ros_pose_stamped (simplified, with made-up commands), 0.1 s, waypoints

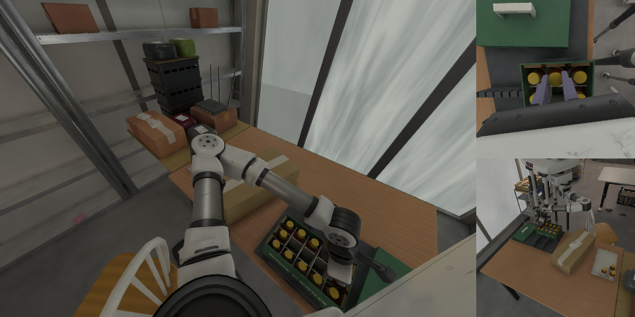R 257 -349 117, -29 -22 -93, -60 80 0, 24. Base. Head -21 41. Camera 249 -30 669, 70 -26 -66, -35 -94 0
pose: {position: {x: 0.2569, y: -0.3487, z: 0.1172}, orientation: {x: 0.309, y: -0.933, z: 0.057, w: 0.176}}
gripper: {position: 0.0237}
base: {forward: 0.0000, left: 0.0000, turn_left: 0.000}
head: {pan: -0.359, tilt: 0.722}

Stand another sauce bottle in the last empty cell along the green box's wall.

pose: {position: {x: 0.2568, y: -0.3487, z: 0.0960}, orientation: {x: 0.312, y: -0.932, z: 0.060, w: 0.176}}
gripper: {position: 0.0208}
base: {forward: -0.0001, left: 0.0002, turn_left: 0.000}
head: {pan: -0.356, tilt: 0.722}
